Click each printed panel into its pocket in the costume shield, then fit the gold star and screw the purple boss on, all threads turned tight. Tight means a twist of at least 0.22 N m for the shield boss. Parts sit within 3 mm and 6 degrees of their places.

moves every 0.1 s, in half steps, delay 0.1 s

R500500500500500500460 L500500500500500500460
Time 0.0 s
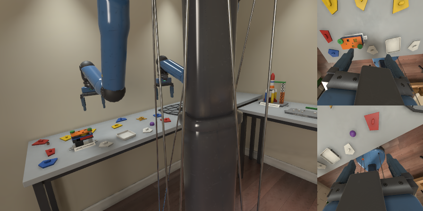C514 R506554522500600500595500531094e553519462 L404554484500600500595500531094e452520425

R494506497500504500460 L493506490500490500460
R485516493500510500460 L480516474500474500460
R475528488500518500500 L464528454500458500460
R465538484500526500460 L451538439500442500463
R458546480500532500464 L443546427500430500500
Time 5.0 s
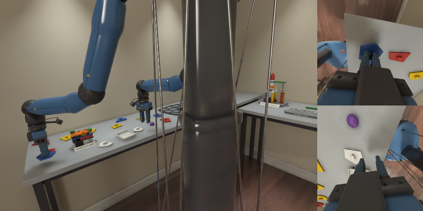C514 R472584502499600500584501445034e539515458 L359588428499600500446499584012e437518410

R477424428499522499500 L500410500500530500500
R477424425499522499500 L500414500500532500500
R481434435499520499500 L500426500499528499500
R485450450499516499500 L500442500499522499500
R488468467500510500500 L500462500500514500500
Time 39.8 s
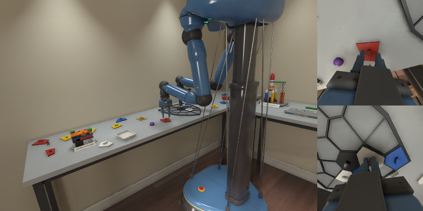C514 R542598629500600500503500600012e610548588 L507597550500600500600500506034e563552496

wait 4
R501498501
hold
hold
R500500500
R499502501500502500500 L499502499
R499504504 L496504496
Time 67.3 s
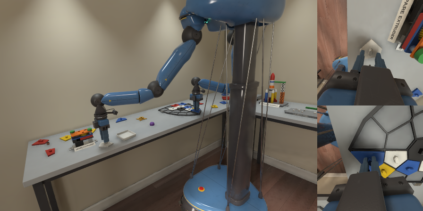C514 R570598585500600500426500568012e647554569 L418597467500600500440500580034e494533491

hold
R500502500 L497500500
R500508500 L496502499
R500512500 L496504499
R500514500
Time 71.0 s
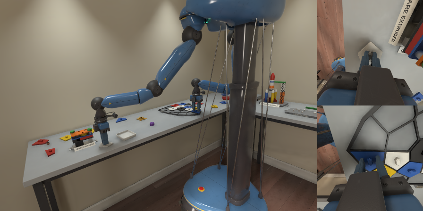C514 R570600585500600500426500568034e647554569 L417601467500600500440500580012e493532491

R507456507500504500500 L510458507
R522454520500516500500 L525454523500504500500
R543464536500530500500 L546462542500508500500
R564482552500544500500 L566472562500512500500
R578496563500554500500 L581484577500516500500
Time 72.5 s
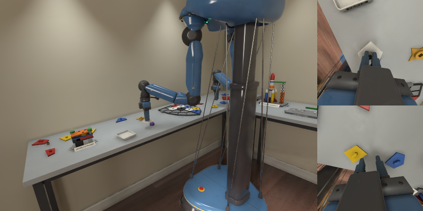C514 R630590632499600500556501583034e640553555 L479590526500600499475500597012e554554508

R596500558500564497500 L598502592501518499500
R596500552499564499500 L598502592501518499500
R596500546500566497500 L598502592501518499500
R596500541501566499500 L598500592501518499500
R597500536501564499500 L598500592501518499500
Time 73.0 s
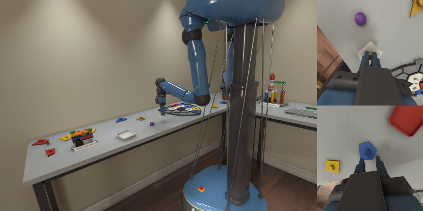C514 R656590645499600500594501534034e638554571 L506590551499600499491501600012e561553498

R597500534500564497500 L598502592501518499500
R596500529499564499500 L599502593501518499500
R597500525500564500500 L599500593503518497500
R597500522501564499500 L599500593501518496500
R596500521500564497500 L599502593500518497500
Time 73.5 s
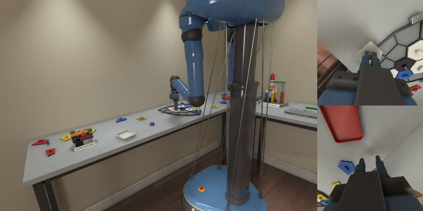C514 R683590653499600500596501473034e646553585 L532590576500600500508500600012e552554502

R596500518499564499500 L599502593501518499500
R596498518500564500500 L599500593501518499500
R596498518501564499500 L599500593501516499500
R590500515501560499500 L594500587501516499500
R575500514500550500500 L580500573501514499500
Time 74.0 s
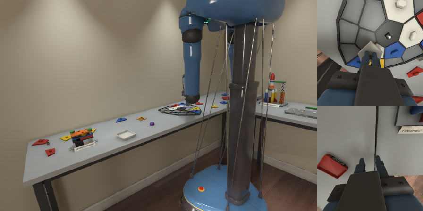C514 R709590658499600500564501423034e659548597 L559590600499600500524500597012e552553524

R556498512499538499500 L560500556501512499500
R535498507500524497500 L539500537
R520498503501512499500 L522498520500504500500
hold
hold
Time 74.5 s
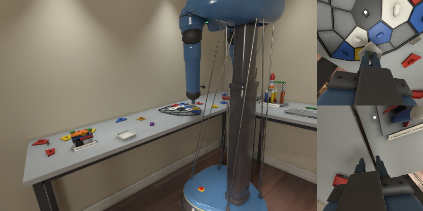C514 R718590660500600500546500411034e665545601 L568590609499600500531500595012e555551533

R499498499500500500500 L500500500
hold
R500500500 B500499502
B499497511
B499493525
L500500500 B498489539
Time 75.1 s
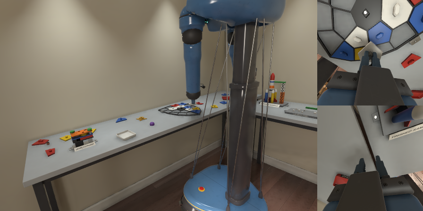C514 R716590662500600500548500412034e664545604 L567590609500600500528500596012e556551532

B498485551
B497483560
B497481567
B497480571
B498479571
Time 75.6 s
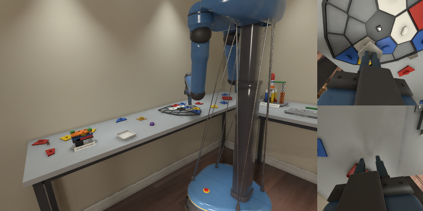C514 R691590688500600500566500425034e652545620 L557590603500600500507500600012e564551525

B498480569
B498482563
B498485554
B498488543
B498492531
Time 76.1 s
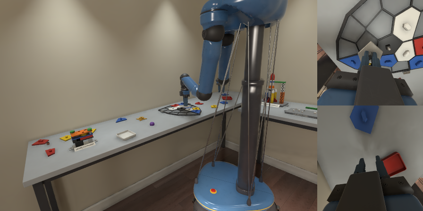C514 R657591709500600500582500443034e637545633 L548590595500600500483500598012e572551520

B499496516
hold
hold
hold
hold
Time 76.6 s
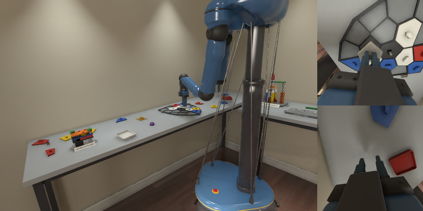C514 R651590711500600500584500446034e635545634 L547590593500600500479500598012e573551520

hold
R524500513
R549500527 L499500499
R576498543
R591500553 L499500499
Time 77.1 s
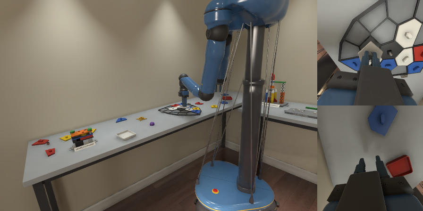C514 R661590717500600500584500446034e639541641 L546590592500600500479500598012e573551520

R590504552 L499506499
R576512543 L497516497
R553520529 L497524497
R531526514 L499528499501498499500
R513524507 L499524499
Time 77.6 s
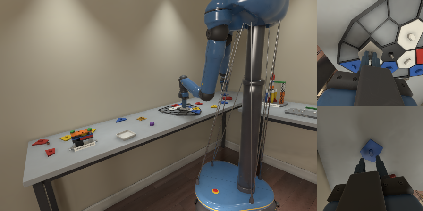C514 R679595727499600500584500446034e650529653 L546595592500600500478500598012e573551519

R503516503 L499516499500500500500
L500508500
R500502500
hold
hold
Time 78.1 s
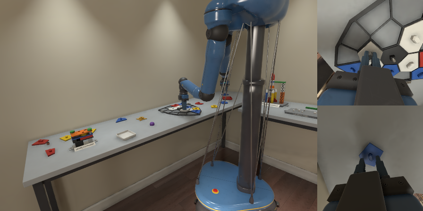C514 R679597728500600500584500446034e650528654 L546598592500600500478500598012e574551518

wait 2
L500500497
hold
R500498497
hold
R500500500
hold
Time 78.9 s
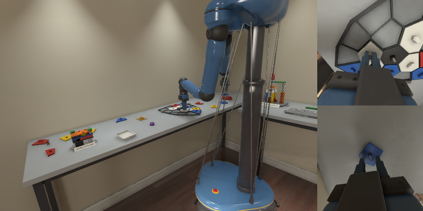C514 R679597727500600500584500446034e650528654 L546598592500600500478500598012e574551518

R501500501500498500500 L500502500
R506500503500494500500 L500506500500498500500
R507500501500494500500 L501510499
R504502501 L501512499
L500514500
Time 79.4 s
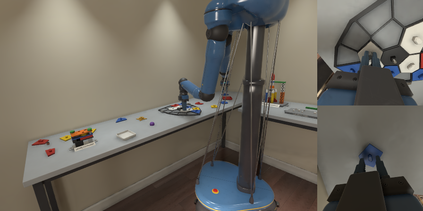C514 R680597728500600500586500449034e651527655 L546599592500600500477500597012e574551518

R500504500 L500520500
L499526499
R499506501 L499532499
R497506503 L499534499
R497506503
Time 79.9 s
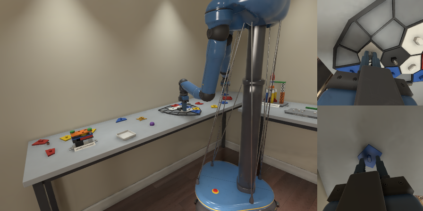C514 R681598727499600500586500449034e651527655 L546600592500600500477500597012e574551518

R497508503 L500524497
R497514503 L500510497
R497514503 L501500499
R499510501 L501496499
hold
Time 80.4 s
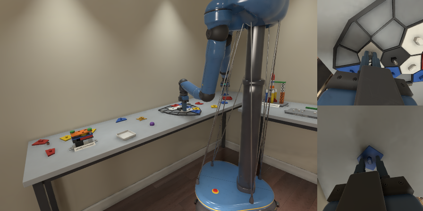C514 R680602728500600500586500449034e651527655 L546600592500600500477500597012e574552517

hold
hold
R500500500
L500500500
hold
hold
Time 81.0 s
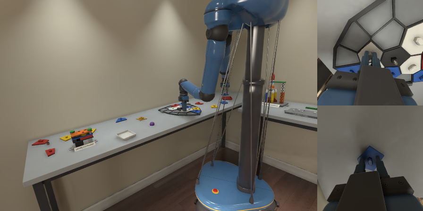C514 R680602728500600500586500449034e651526656 L546600592500600500477500597012e574551517

hold
R500500500500500500466 L501500499500500500522
hold
hold
hold
hold
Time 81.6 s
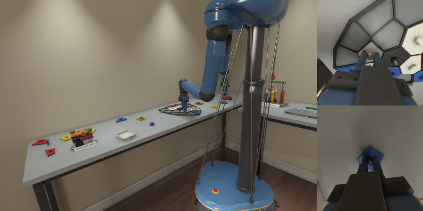C514 R680602728500600500586500449012e651526656 L546600592500600500477500597034e574552517

hold
R500494500 L500492500
R499476499 L499472499
R492460494500494500500 L494456491500496500500
R472454483500480500500 L483454469500486500500
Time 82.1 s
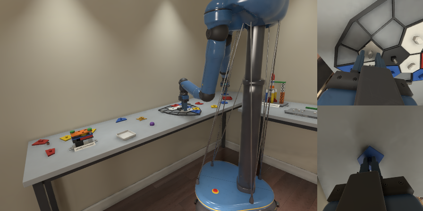C514 R680598728500600500586500450012e650528654 L546596591500600500477500597034e574551518

R448458470500462500500 L472466443500476500500
R424470454500446500500 L460482419500466500500
R406484444500434500500 L452496399499458499500
R393494439499426499500 L445502386500454500500
R388500436497420500500 L441502382500450500500
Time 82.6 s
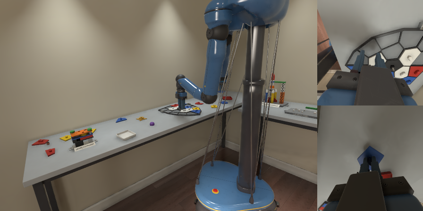C514 R661590717500600501600500494012e638542638 L536590571500600501449500586034e577554504

R389502435499418501500 L442500381499448501500
R389502435499418501500 L441500379497448500500
R386502435499420501500 L441502379497450500500
R388502436499420501500 L439500381499450501500
R388502436499420501500 L439492381500448503500
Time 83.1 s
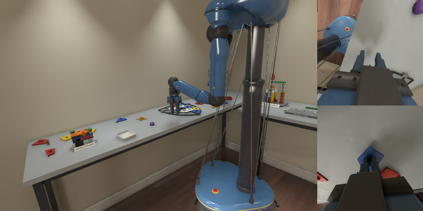C514 R630590699500600500576500565012e626551619 L520590538501600501415500552034e584554495

R388502436500420500500 L438488379500448503500
R388500436500420500500 L438486379500450506500
R388500436499418501500 L438484379499450507500
R388502436499418501500 L438484379499448507500
R388502436499420501500 L436484378499448507500
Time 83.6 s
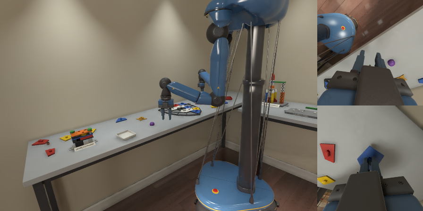C514 R600590681501600500509500600012e622553607 L504586505496600502400496505034e579554496

R386500435499420501500 L436484378499450504500
R386500435499420501500 L436484378497450503500
R388500436499420501500 L438484379499448501500
R388502436499420501500 L439484378500448500500
R388502436499420501500 L439484378501448499500
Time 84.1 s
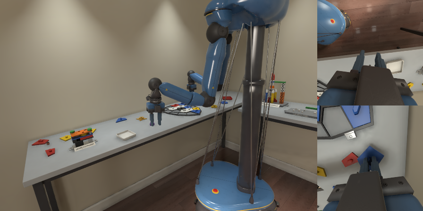C514 R569590664501600500437500578012e617553604 L487582472494600499410494457034e561552490

R385500436499420501500 L439484378501448496500
R385500436499420501500 L441482379501450493500
R385500436499420501500 L441482379503450492500
R385500436500420503500 L439482378501448496500
R393500439500424503500 L442484386499452499500
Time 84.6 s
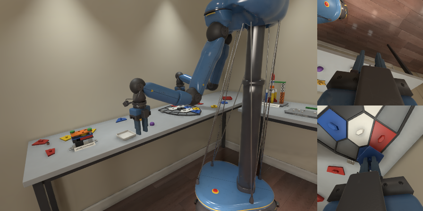C514 R538590646501600500401501513012e603551607 L471578438500600501440501420034e537539472

R411500449499436501500 L452486405499460501500
R431498464499452501500 L463486427499470501500
R455498477500468500500 L476490453499480501500
R476500487500482500500 L486494474499488501500
R490500496
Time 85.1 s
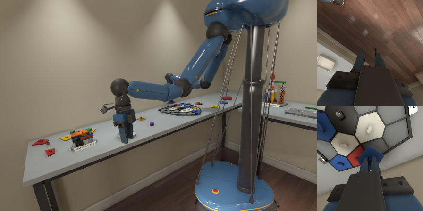C514 R519590634501600500406501465012e592547607 L461575417500600501468501405034e527527460

hold
hold
hold
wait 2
L499500501
R501500501
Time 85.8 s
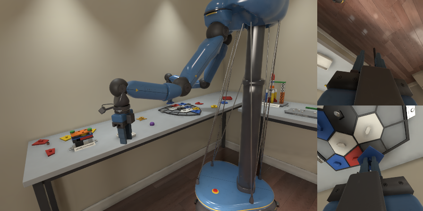C514 R518590634501600500407500464012e592547607 L461575417500600500468500405034e527527460

hold
hold
hold
B501503497
B503511491
B505520484
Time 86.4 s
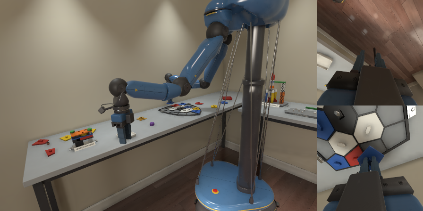C514 R519590635500600500406500466012e591547606 L459574418500600500467500406034e525527460

B508529478
B510537472
B512544466
B514549460
B516554456
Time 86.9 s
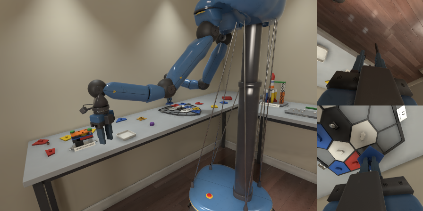C514 R516590629500600500403500477012e585547593 L431575421500600500456500410034e502527455

B517558454
B517560452
B518561451
B518561450
B518560452
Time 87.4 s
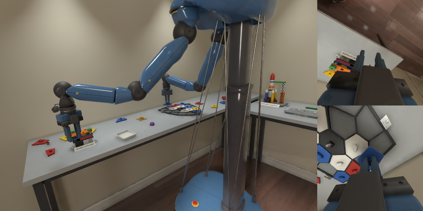C514 R511590622500600500400500495012e572547573 L389575433500600500440500420034e465527454

B517557454
B516553457
B514548461
B512542466
B509535472
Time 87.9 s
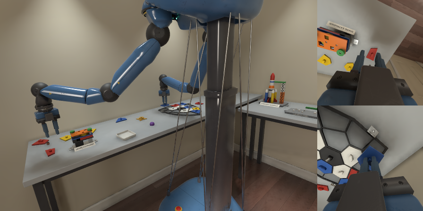C514 R505591617501600500401501511012e558547559 L354576450500600500428500431034e434527458

B507528478
B505519484
B503510491
hold
hold
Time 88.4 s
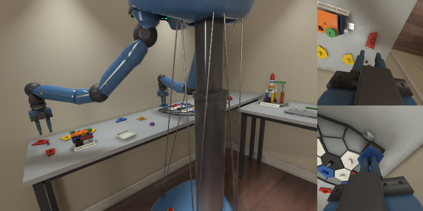C514 R504591616501600500401501516012e554547555 L344575457500600500425500434034e424527461

hold
hold
hold
hold
hold
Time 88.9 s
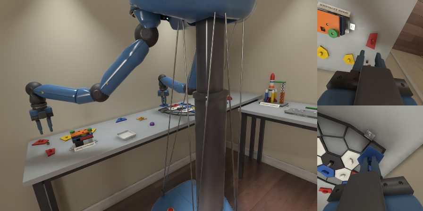C514 R504590615501600500401501516012e554547555 L345575457500600500425500434034e424527461

hold
hold
R497506500 L504524493
R492514500500498500500 L504556484500498500500
R492524500 L504582484
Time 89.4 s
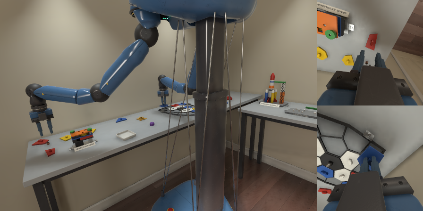C514 R503593616500600499401501515012e553547555 L345583455500600500425500434034e425528460

R493528501501498501500 L503590492500498500500
R499524501 L503568497
R501516501 L500538500
L500516500
hold
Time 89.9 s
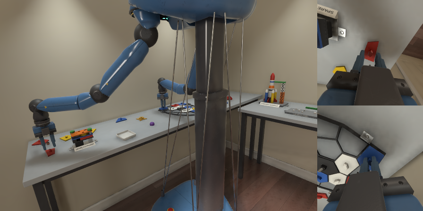C514 R502598616500600500401500515012e553547555 L346597454500600500425500433034e425527460

hold
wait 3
L501498499
hold
hold
hold
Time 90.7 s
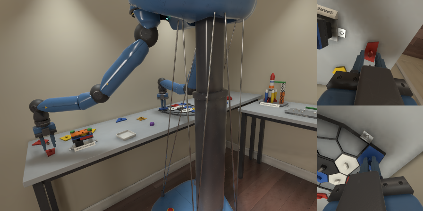C514 R502597616500600500401500515012e554547555 L346597454500600500425500433034e425528459

R501504501 L497500500
R504510501 L493502501499500501500
R503512500 L494504500
R500514500 L497504500
R500518500 L500504500
R501524499
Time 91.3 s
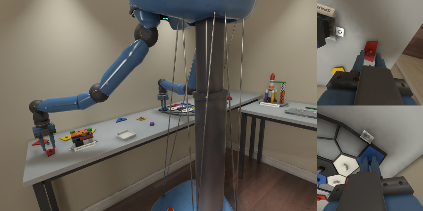C514 R503600616500600500401500515012e554547555 L345598454500600500425499433034e424527460

R501530499 L501504501
R501536499 L500504503
L499504504
R501534499 L497506506
R500520497 L497510506
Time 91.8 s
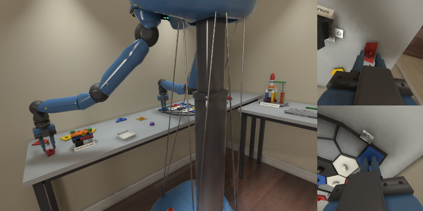C514 R503600616500600500401500515012e553546555 L345599453500600500425500433034e424527460

R500504497 L497514506
R500498497 L499512504
R500496497 L499506501
L500502497
hold
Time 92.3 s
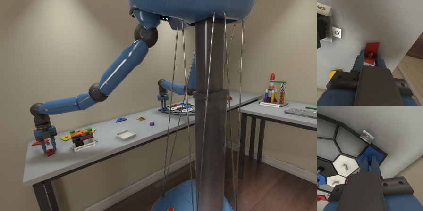C514 R503600616500600500401500515012e554547554 L345602454500600499425499433034e423526460

hold
hold
R500498500500500500500
hold
hold
hold
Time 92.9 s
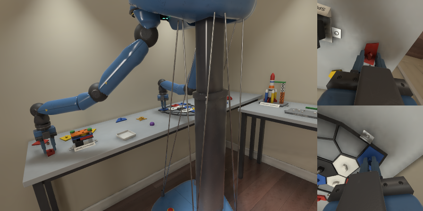C514 R503600616500600500401500515012e554547554 L345602454500600500425499433034e423526459

R500500500
hold
hold
hold
R500500500500500500522 L500500500500500500466
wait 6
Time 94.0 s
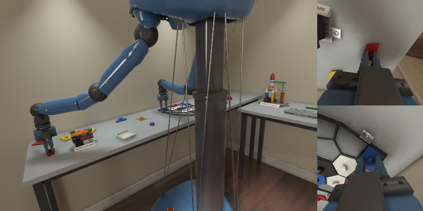C514 R503600616500600500401500515034e554547555 L345602454500600500425499433012e423526459

hold
R501494499 L500494500
R501476499 L500478500
R501460499 L501458501
R500454500 L503440500
R501460501499502501500 L506426503501502499500
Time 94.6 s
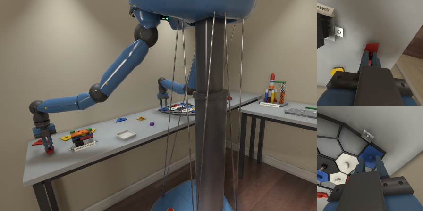C514 R503594616500600500401500515034e553547555 L345595454499600500425499433012e425528460

R506478506497510500500 L520412517501510499500
R511494509499518499500 L538410536500522500500
R517500514500528500500 L557428556500534500500
R522500520500534500500 L571452570500542500500
R527500524500540500500 L581478580500548506500
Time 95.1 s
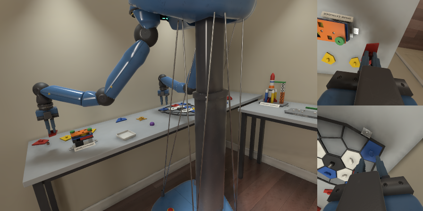C514 R506590619500600500405500532034e554546557 L354574463498600500414499449012e434536465

R527500524500544500500 L584494586498552513500
R527500524500544500500 L585502587498552516500
R528500523500542500500 L587502589500552514500
R528500523501544499500 L588502587500552511500
R525500523501544499500 L588502587500552508500
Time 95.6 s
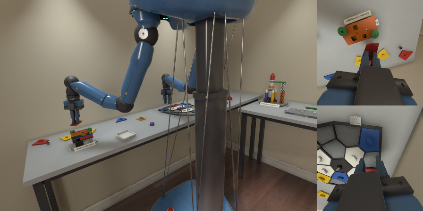C514 R513590625500600499426500567034e556546559 L378572487486599502401486495012e458549471

R527500524500542500500 L587502589499552507500
R527498524500542500500 L588508590499554504500
R527498524500544500500 L591524587497554497500
R528500523500544500500 L592546586492552489500
R528500523500544500500 L594574585486552480500
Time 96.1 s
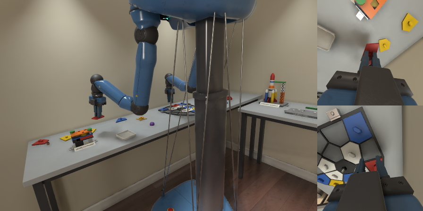C514 R521590632500600500460500592034e558545563 L402575511486599507411484543012e474553473

R525500523500544500500 L595586583485552476500
R524500524500544500500 L592564586490554484500
R527500524500542500500 L591534587497554494500
R528498523500542500500 L591514587500552500500
R528498523500544500500 L591504587500552500500
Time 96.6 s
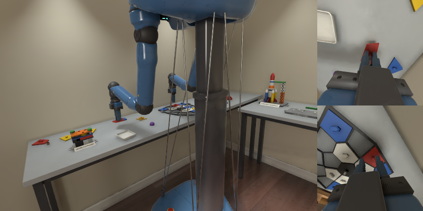C514 R528591639499600500501500600034e560543567 L427590534499600500442500582012e479553477

R528500523501544499500 L591502587501554499500
R527500524501544499500 L591502587501554499500
R527500524500544500500 L588502587501552499500
R527500524500542500500 L590502589501552499500
R527498524500542500500 L591502587499554499500
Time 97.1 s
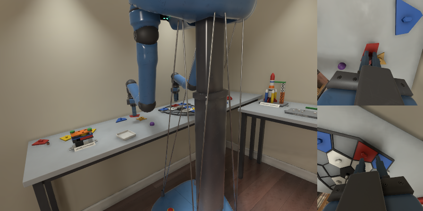C514 R536591646500600500543500590034e562541571 L451590558499600500488500599012e481551487

R528498523500544500500 L591500587500554500500
R528500523500544500500 L590500589501552499500
R525500523500544500500 L590500589501552499500
R527498524500544500500 L590500589501552499500
R525500523500540500500 L587502583500550500500
